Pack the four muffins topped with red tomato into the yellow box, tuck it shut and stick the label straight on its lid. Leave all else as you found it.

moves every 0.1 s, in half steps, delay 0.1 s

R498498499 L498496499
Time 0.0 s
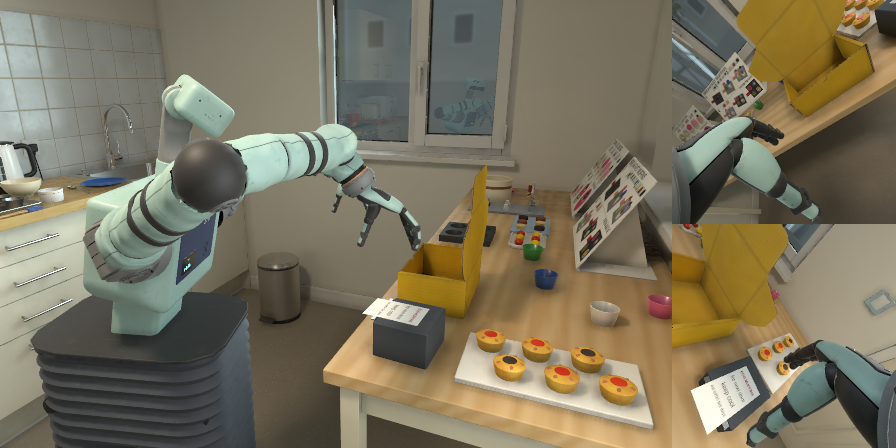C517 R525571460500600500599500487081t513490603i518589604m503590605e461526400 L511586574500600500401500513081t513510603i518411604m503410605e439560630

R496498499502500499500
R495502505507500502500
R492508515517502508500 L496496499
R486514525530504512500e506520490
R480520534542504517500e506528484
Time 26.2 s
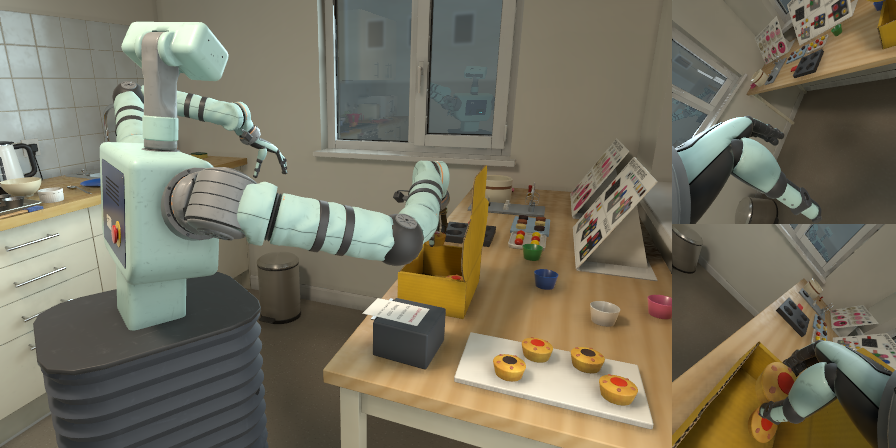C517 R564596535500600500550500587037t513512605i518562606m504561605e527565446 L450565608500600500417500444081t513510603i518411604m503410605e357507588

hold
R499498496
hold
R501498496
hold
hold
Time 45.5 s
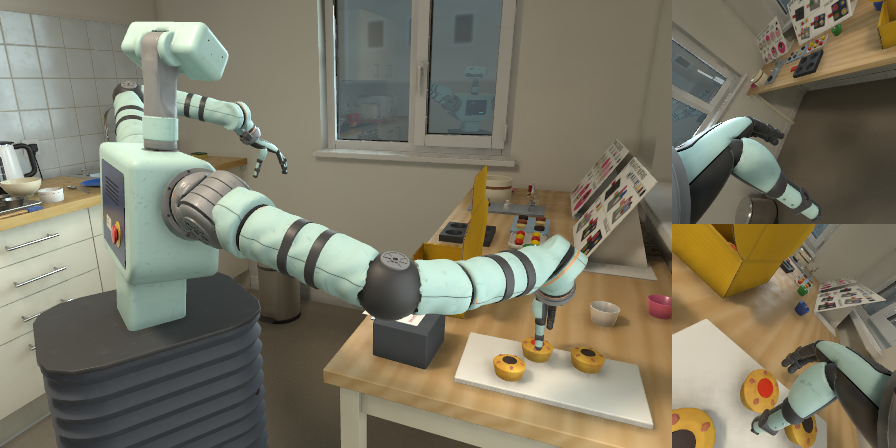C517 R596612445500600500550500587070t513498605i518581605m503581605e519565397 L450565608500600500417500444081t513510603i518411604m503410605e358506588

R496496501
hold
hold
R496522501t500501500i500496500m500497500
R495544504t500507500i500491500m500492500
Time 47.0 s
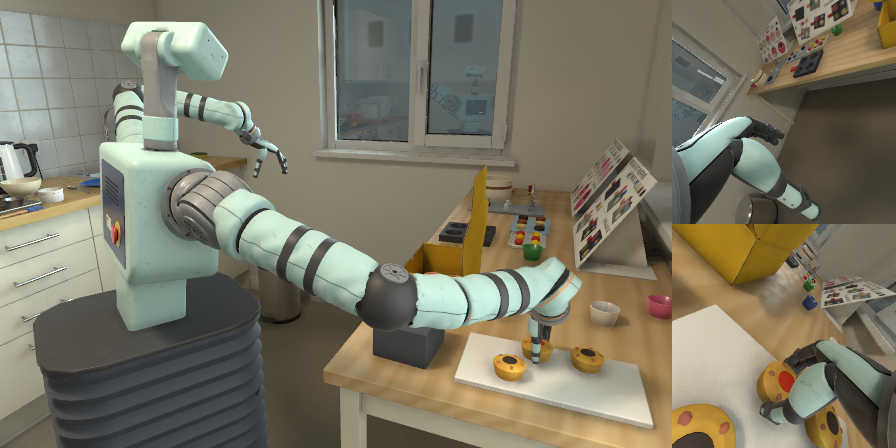C517 R595622446500600500550500587038t513514604i518565605m504565605e518570399 L450565608500600500417500444081t513510603i518411604m503410605e358506588

R498466499t500504500i500496500m500497500
R494444500t500502500i500497500
R474428503t500502500i500498500
R448422506t500502500
R421436507t500501500i500498500
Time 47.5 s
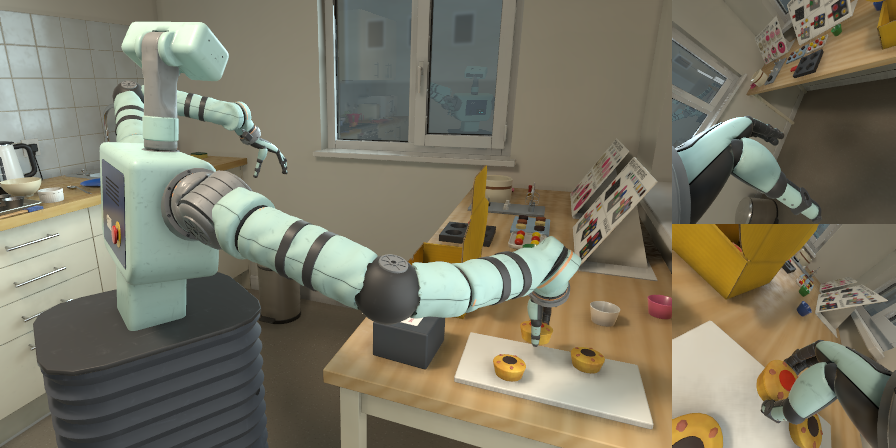C517 R593611446500600500550500587035t513515604i518563605m504563605e517564394 L450565608500600500417500444081t513510603i518411604m503410605e358506588

R404454512i500498500
R395464518i500499500
R394470523t500502500m500499500e469424461
R396476530
R398482538t500502500
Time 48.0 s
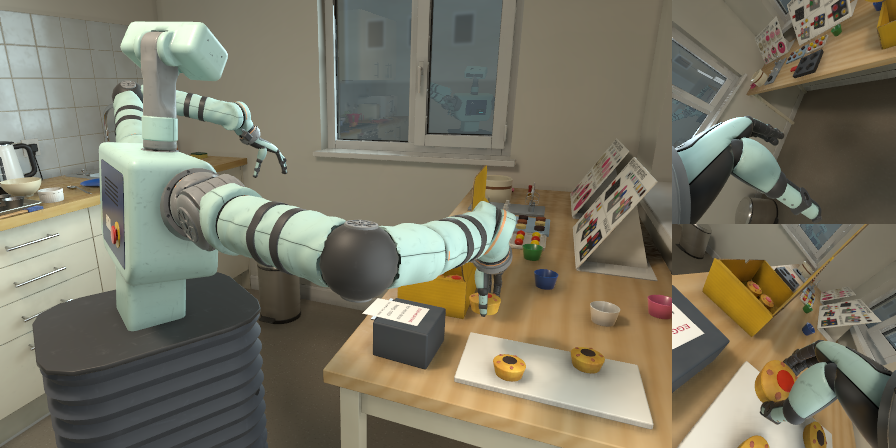C517 R568599451501600500550500587037t513513604i518564605m504563605e507546378 L450564608500600500417500444081t513510603i518411604m503410605e358506588

R408486552
R423488567t500502500
R453492585
R484494600
R506496606
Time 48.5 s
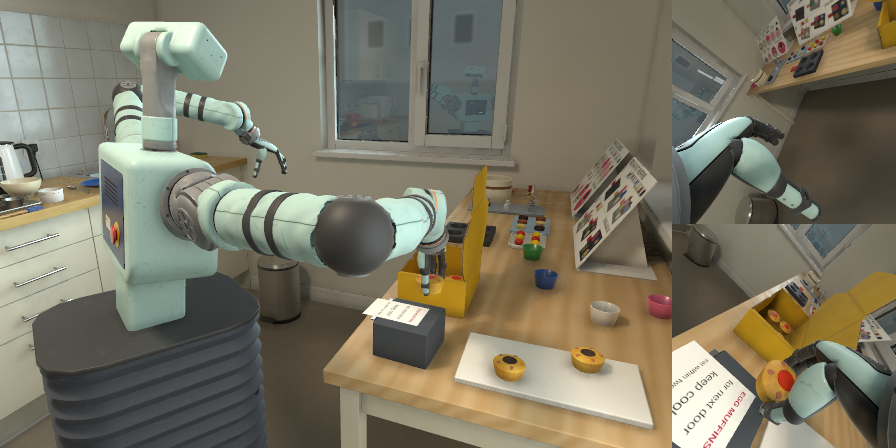C517 R547596468501600500550500587038t512512604i518564605m504563605e508544380 L450565608500600500417500444081t513510603i518411604m503410605e358506588

R515496606
R516496605
R516496603
R518496603
R519498599
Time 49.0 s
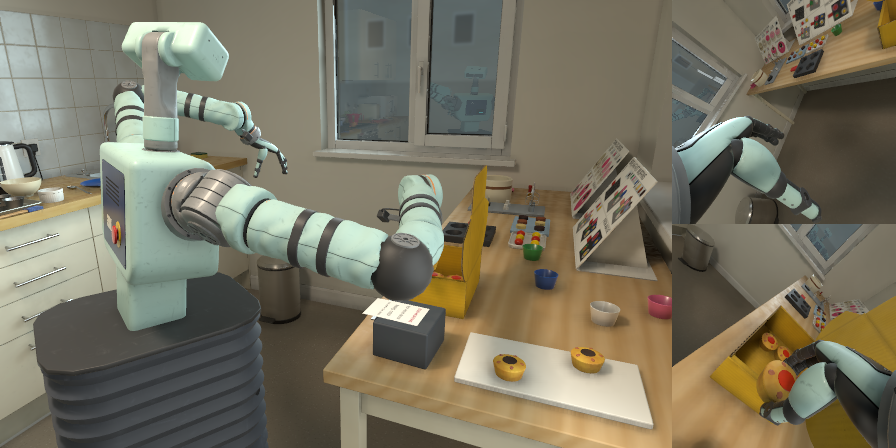C517 R551596498500600500550501587038t512512604i518564605m504563605e524561406 L450565608500600500417500444081t513510603i518411604m503410605e358506588

R516498581
R511498557
R505498528
hold
hold
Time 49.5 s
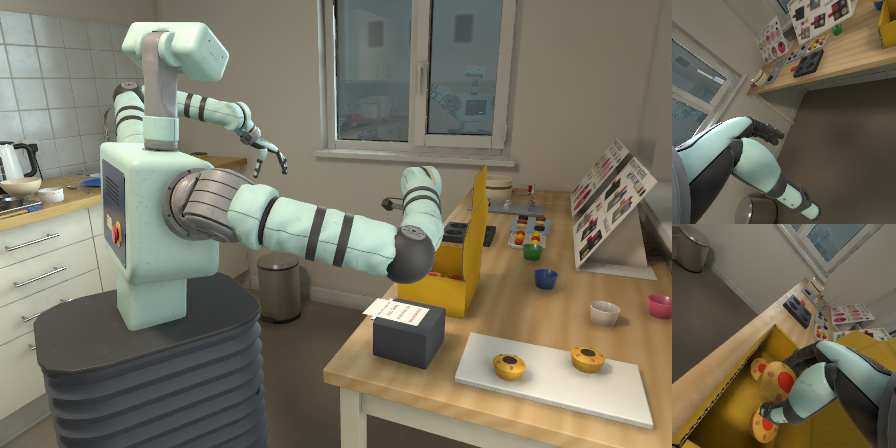C517 R555596517500600500550500587038t512512604i518564605m504563605e528564426 L450565608500600500417500444081t513510603i518411604m503410605e358507588

hold
hold
hold
R501498498
hold
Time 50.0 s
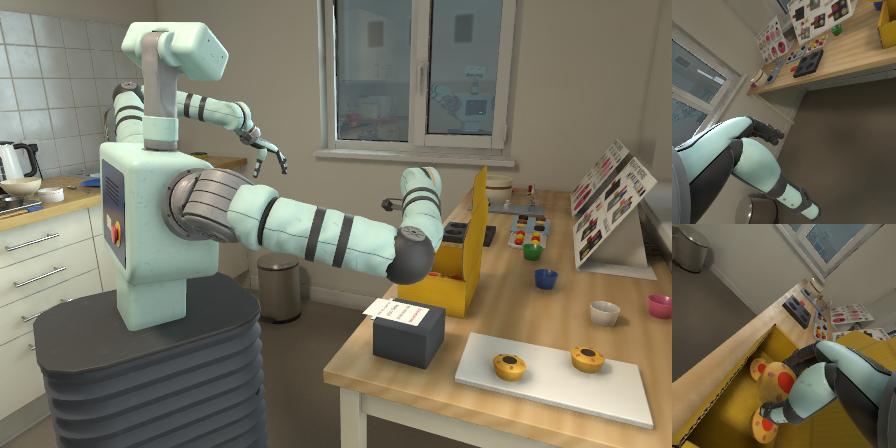C517 R555596517500600500550500587038t512512604i518564605m504563605e528565425 L450565608500600500417500444081t513510603i518411604m503410605e358507588

hold
hold
R499518498
R499542498
R499564496
R499576498
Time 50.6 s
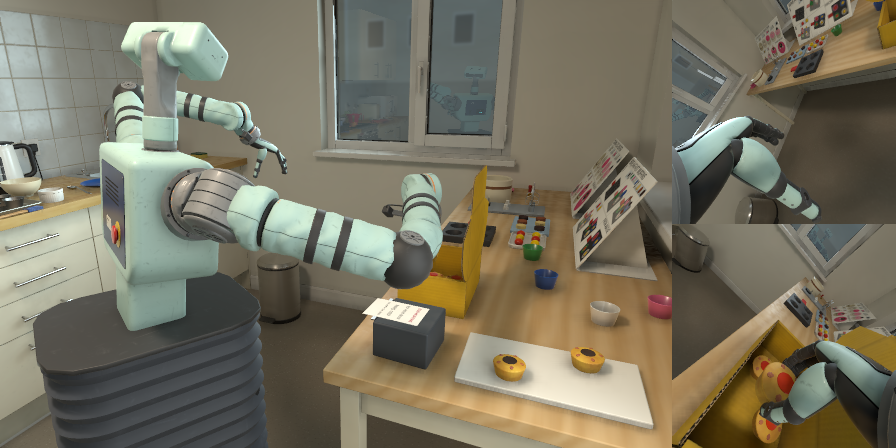C517 R556601517500600500550500587038t512512604i518564605m504563605e527567425 L450565608500600500417500444081t513510603i518411604m503410605e358507588

R499576498
R499568498
R497554497
R498540499
R499520498
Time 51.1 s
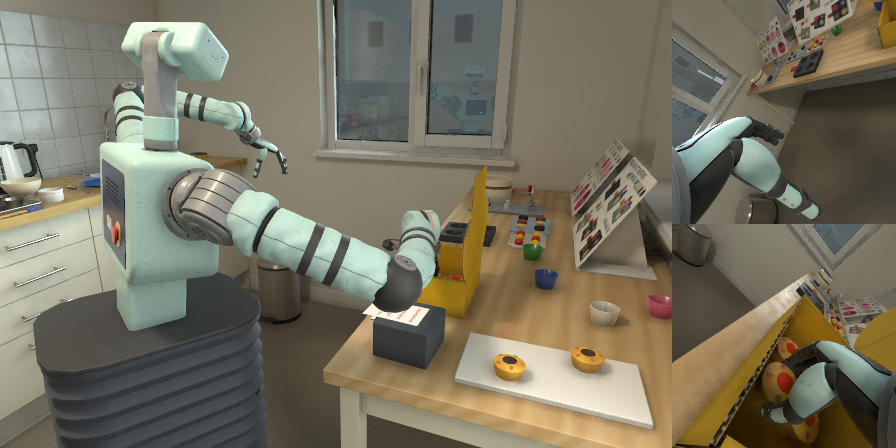C517 R556621517500600500550500587038t512512604i518564605m504563605e523577425 L450565608500600500417500444081t513510603i518411604m503410605e358507588

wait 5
R498496499
hold
R498496499
hold
hold
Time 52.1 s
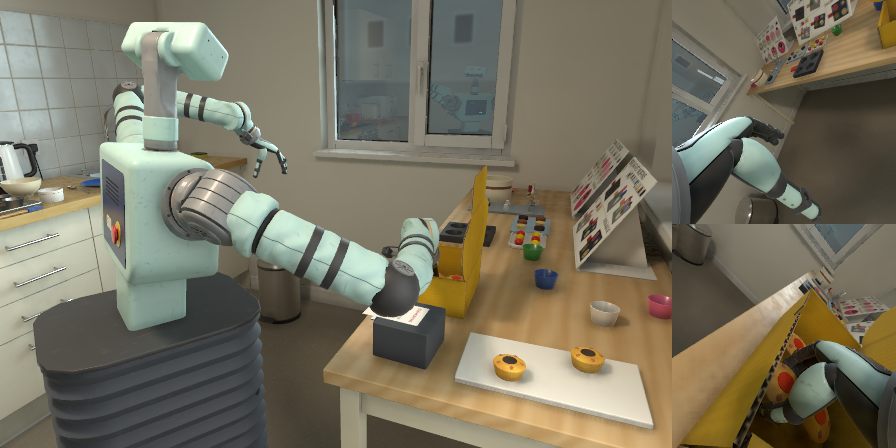C517 R556624517500600500550500587038t512512604i518564605m504563605e523579426 L450565608500600500417500444081t513510603i518411604m503410605e358507588

L497498497502506499500
Rt500498500i500503500m500503500 L496498495502512499500
Rt500491501i500511501m500512501 L494498493502518501500
Rt500487500i500515500m500516500 L493500491504522501500
R499494498t500488500i500513500m500514500 L493500491504526501500e485552523
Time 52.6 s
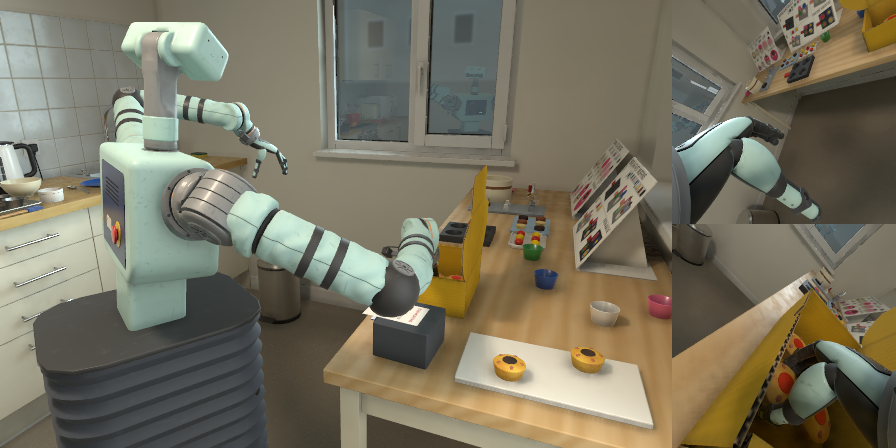C517 R556624517500600500550500587050t512507605i518571606m503570606e523579426 L450565607500600502412500453081t513510603i518411604m503410605e356510590

L493500491504528501500e486562525
R498494499 L492500492504526499500e488554518
R498488499 L493498491504526501500e492546515
R499466498 L493498491504526501500e495540512
R499442498 L493500489504528501500e496538509
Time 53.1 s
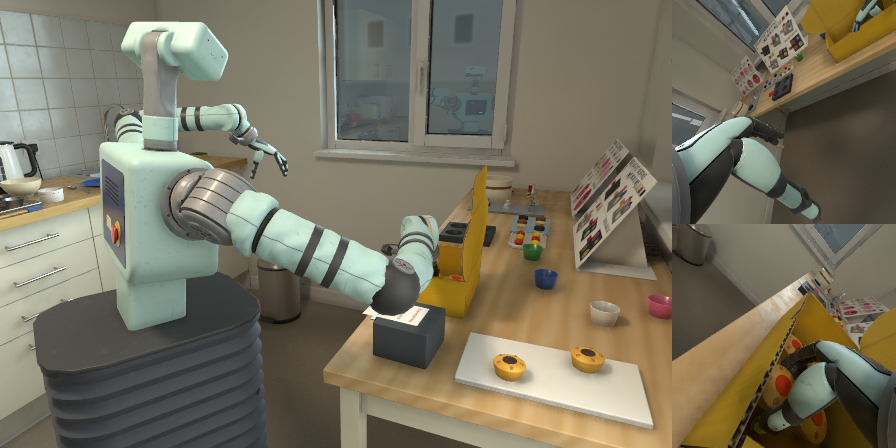C517 R555622517500600500550500587070t512498605i518581606m503580606e523578425 L449566606500600506403502477081t513510603i518411604m503410605e352525595

R499416498 L493500489504528501500e498530507
R497400497 L493500491504526501500
R494398500500492500500 L493500491504526501500
R488410503499482498500 L493500491504528501500
R481442505499474496500 L493500491504528501500
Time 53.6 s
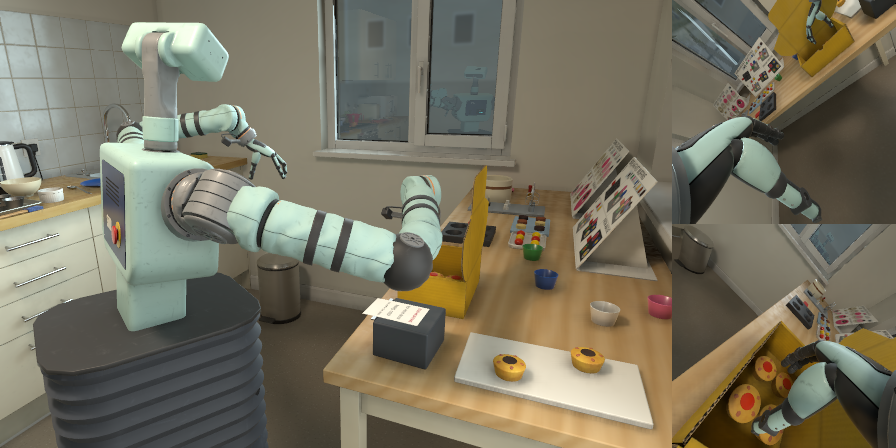C517 R555598517501600500546499589070t512498605i518581606m503580605e527567425 L448566604502599510400502504081t513510603i518411604m503410605e352534597

R477474508498466494500 L493498491504526501500
R475488509498462494500 L495498491504526501500
R474492509500464494500 L495500491504526501500
R474492509500464494500 L493500491504528501500
R474490509498462494500 L493500491504528501500
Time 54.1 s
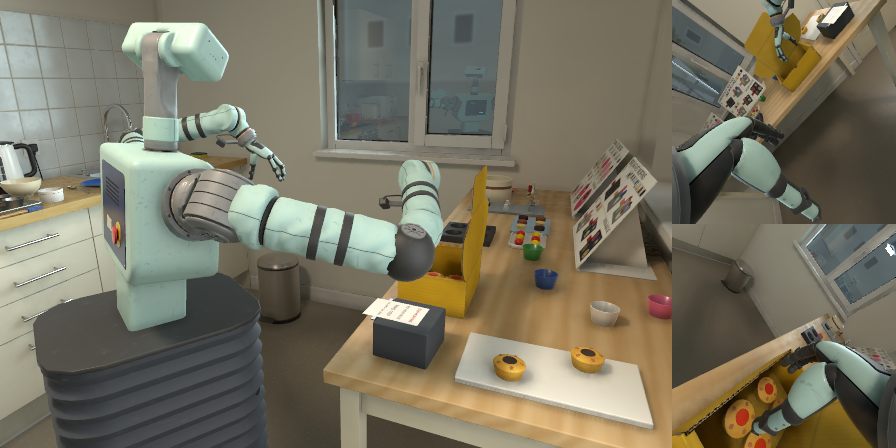C517 R549592520507600501515498599070t512498605i518581606m503580605e529564427 L447567602505599514405500530081t513510603i518411604m503410605e353539598

R474490509498462494500 L493500491504526501500
R474490509501464496500 L493500491504526501500
R475490509501464496500 L495498491504526501500
R475492507498462494500 L495498491504526501500
R475492507498462494500e497508526 L495500491504528501500
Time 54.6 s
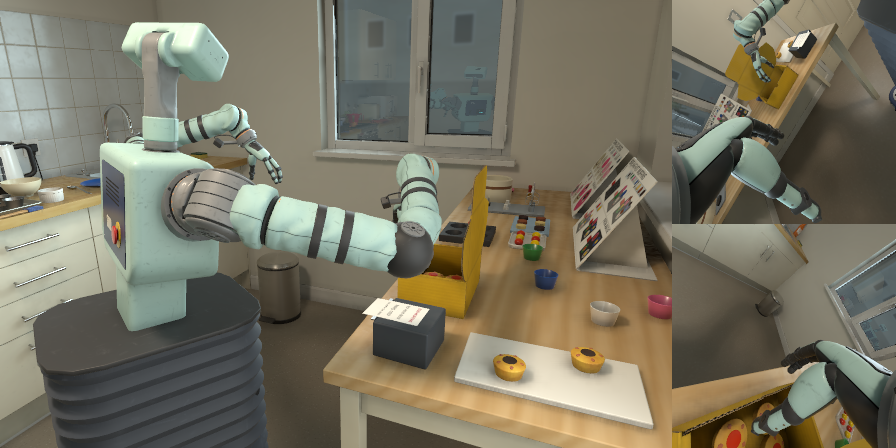C517 R542590524512599503478499598070t512498605i518581606m503580605e529564431 L446568601508598516416498553081t513510603i518411604m503410605e354543600

R475490509500464494500 L493500491502528501500
R474490509500464494500 L493500491504526501500
R474492509498464494500 L493500491504526501500
R474490509498464494500 L495498491504526501500
R475490507500464494500 L495500491504526501500
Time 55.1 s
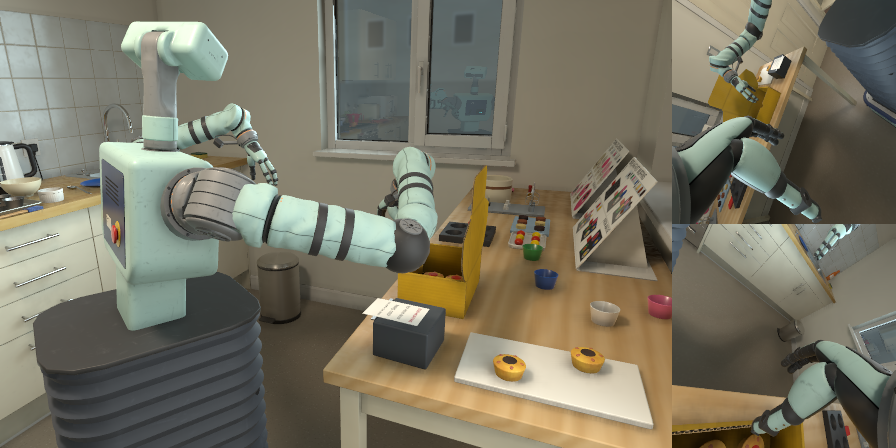C517 R535588527516598507446503584070t512498605i518581606m503580605e528565437 L445568599512598517433495574081t513510603i518411604m503410605e357545601

R475490507500462494500 L495500491504528501500
R475490507500462494500 L495500491504528501500
R475490509500464494500 L493500491504526501500
R475490509498464494500 L493500491504526501500
R473492507498464494500 L495498491504526501500
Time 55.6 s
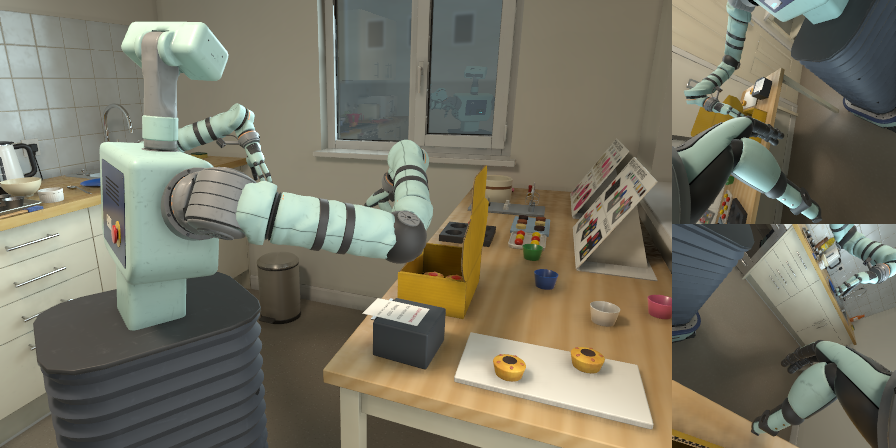C517 R528586530518597514420507559070t512498605i518581606m503580605e528563444 L444569598516597518454491588081t513510603i518411604m503410605e360547602

R475490507500464494500 L495498491504524501500
R481492505498470494500 L496498493504518499500
R486492504499480496500 L496498495502514499500
R492494500499490498500
hold
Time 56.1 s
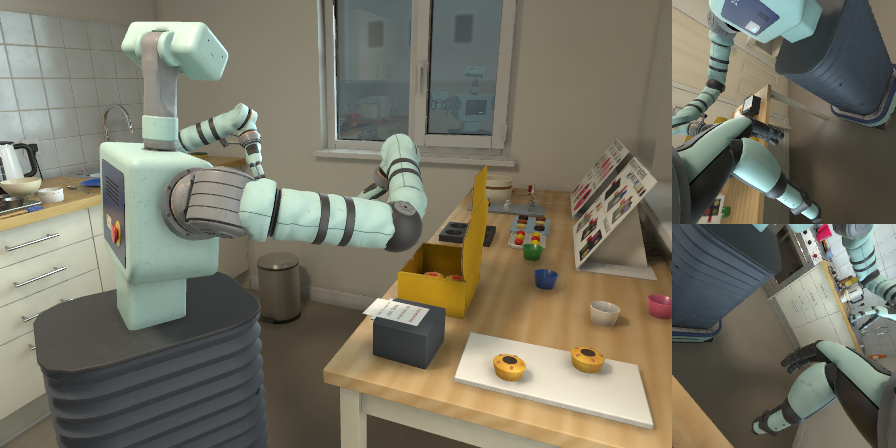C517 R523585533519597518407512535070t512498605i518581606m503580605e528561451 L443570597519597517471489595081t513510603i518411604m503410605e363547603

L499498496
hold
L499496496
hold
R499498496
hold
R501498496
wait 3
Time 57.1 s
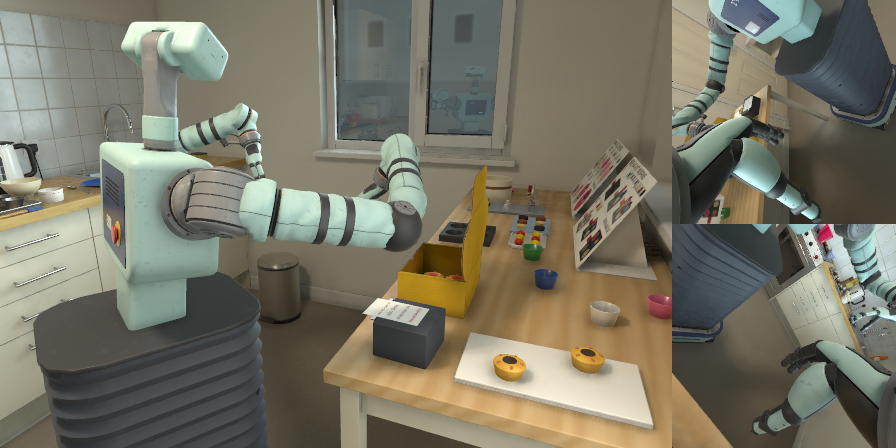C517 R523585533519597517407512535070t512498605i518581606m503580605e528561451 L443570596519597518471489595081t513510603i518411604m503410605e363547603

R497490497 L499492496
R497476497502500499500e498472499 L497478497e499474498
R499460496e493448496 L497460497e495448495
R496448495e489438499 L496448495502500499500e496438495
R496446495e490440503 L496444495e501444496
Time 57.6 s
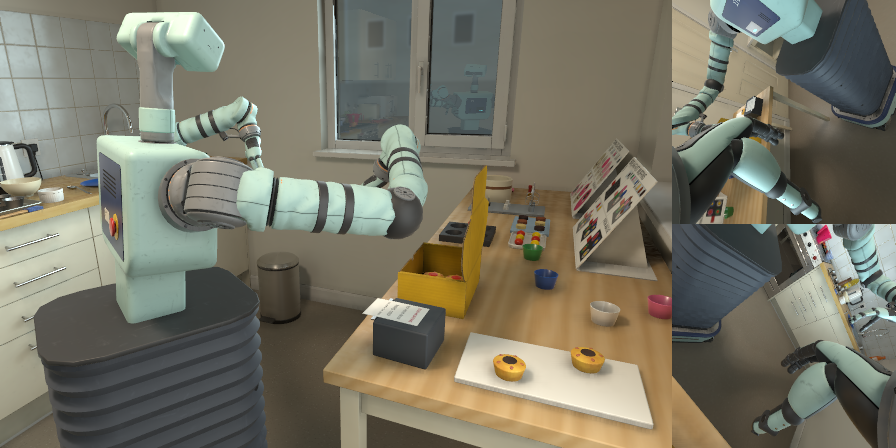C517 R523578533519596518407512535070t512498605i518581606m503580605e527554450 L443564596519597518471488595081t513510603i518411604m503410605e362541603

R499452498e491446505 L499450496e504454499
R502462499e489456505 L502462499e504462499
R502468499e488460503 L502466499e503464497
R501474498e488466503 L501474498e501466498
R501488496500500500500e492484502 L499488496500500500500e502482499
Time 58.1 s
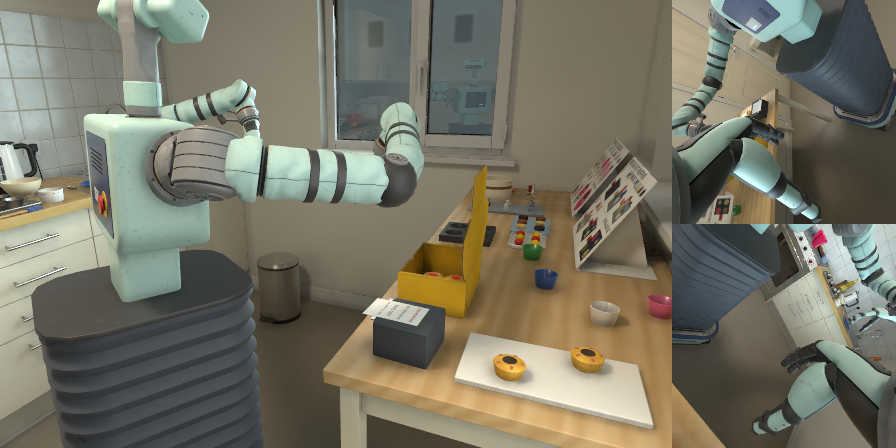C517 R523567533519597518407512535070t512498605i518581606m503580605e525540450 L443552596519597518471488595081t513510603i518411604m503410605e362527602

R499498496 L499496496e504494501
Le502506501
hold
hold
hold
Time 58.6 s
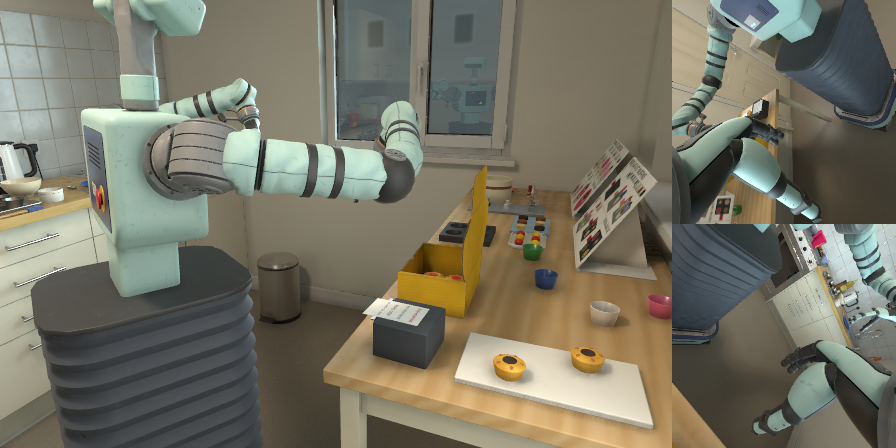C517 R523567533519597518407512535070t512498605i518581606m503580605e524538450 L444552597519597518471488595081t513510603i518411604m503410605e362525601

B501502496
B504507488
B506512480
B509516472
B511521464
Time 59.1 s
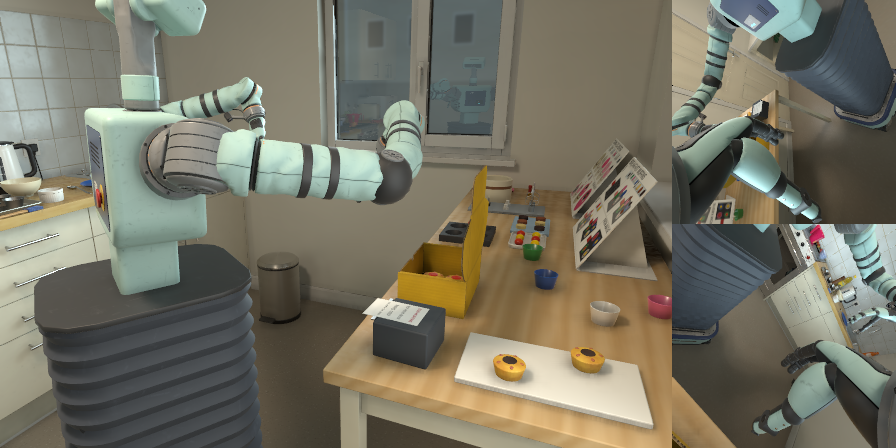C517 R525567531520597517409512539070t512498605i518581606m503580605e522538450 L449551598520597517475488596081t513510603i518411604m503410605e366525606

B514525456
B516529449
B518532443
B520535437
B523538432
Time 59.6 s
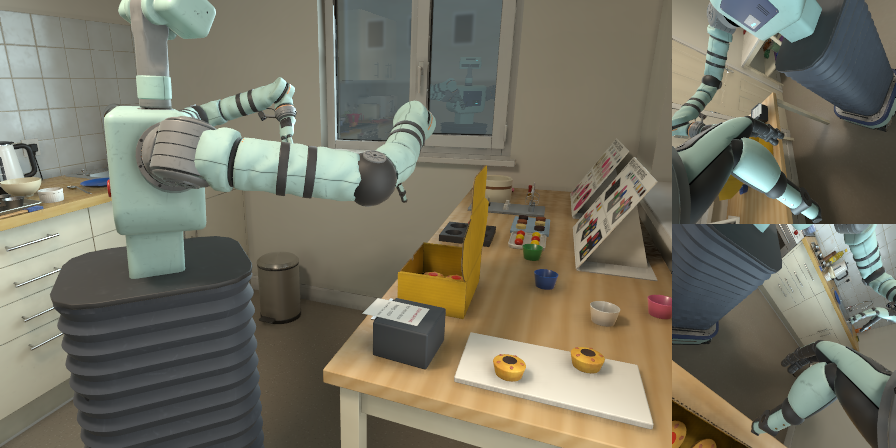C517 R533567526523597513418512556070t512498605i518581606m503580605e516538446 L471552607523597513494488599081t513510603i518411604m503410605e390525628

B524540428
B525542425
B526543422
B527544420
B527545420
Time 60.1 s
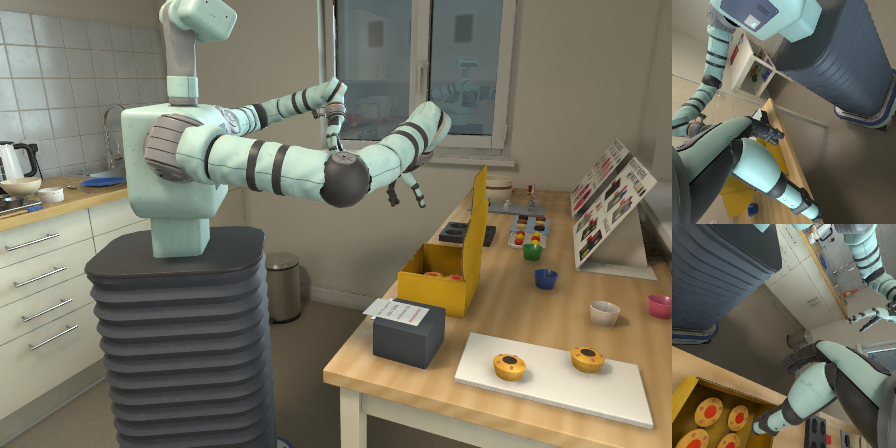C517 R543567515525597506437512577070t512498605i518581606m503580605e504538444 L507552610525597506523488597081t513510603i518411604m503410605e434525654

B526545420
B526544421
B526542423
B525541426
B523539430
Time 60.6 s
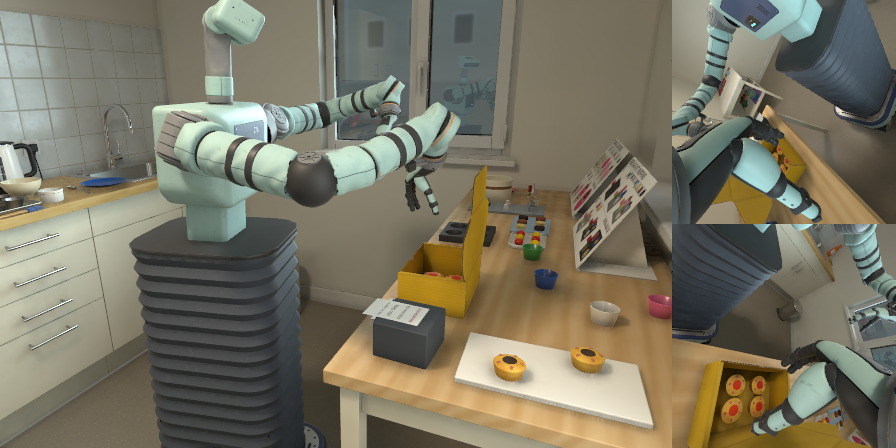C517 R550567501526597498464512592070t512498605i518581606m503580605e491538445 L544552603526597498551488585081t513510603i518411604m503410605e488525666

B521537434
B520534440
B518530446
B515526452
B512523459
